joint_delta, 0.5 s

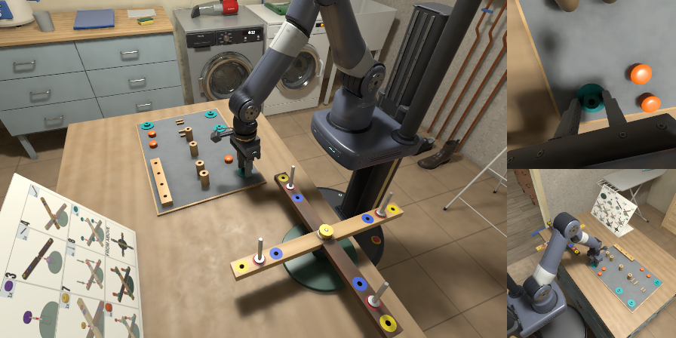R joints -9 45 94 0 40 0, 488 71 28, 0 0 -100, 16 -99 0, 36. Torso joints 533. Base. Camera 704 704 636, -27 -69 -67, -94 35 2

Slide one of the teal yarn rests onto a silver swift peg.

R500501500500500500465 B500500500
